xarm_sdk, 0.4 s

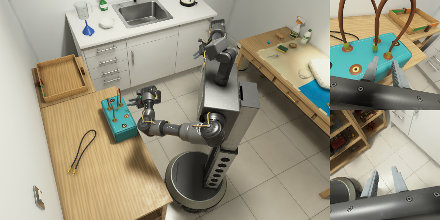R 170 -776 118, 64 10 -77, 15 -99 0, 30. L 582 -105 191, 87 -4 -50, -6 -100 -2, 30. Base. Camera 241 893 1428, 6 -62 -78, -99 -15 4
right.set_servo_cartesian([170.2, -776.4, 118.4, -180.0, -40.0, 8.5])
right.set_gripper_position(235)
left.set_servo_cartesian([582.2, -104.7, 190.6, -177.5, -60.2, -5.4])
left.set_gripper_position(235)
base.move(0.0, 0.0, 0.0)

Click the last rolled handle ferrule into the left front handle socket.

right.set_servo_cartesian([170.5, -776.1, 118.6, -180.1, -40.0, 8.6])
left.set_servo_cartesian([617.4, -74.5, 175.4, -168.1, -64.6, -22.8])
